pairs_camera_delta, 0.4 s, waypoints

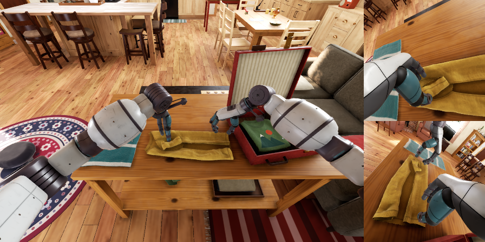R 207 47 788, 1 71 70, -96 -19 20, 41, tips 22 27 153, 30 89 154, 6 89 154. L -76 67 772, 13 90 41, 32 35 -88, 56, tips 22 -20 153, 29 -96 155, 6 -96 154. Base. Head 0 45. Camera 1448, 0 -71 -71

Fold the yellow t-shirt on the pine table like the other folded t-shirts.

R: position x=+1 y=+5 z=+9 rotation rx=+0.2 ry=-10.4 rz=-7.9 grip=+1 thumb thumb_x=+0 thumb_y=+0 thumb_z=+0 index index_x=+0 index_y=+0 index_z=+0 middle middle_x=+0 middle_y=+1 middle_z=+0 | L: position x=+0 y=+12 z=+12 rotation rx=+0.0 ry=+0.6 rz=+0.6 thumb thumb_x=+0 thumb_y=+1 thumb_z=+0 index index_x=+0 index_y=+0 index_z=+0 middle middle_x=+0 middle_y=+0 middle_z=+0 | base forward=+0 left=+0 turn_left=+0.0
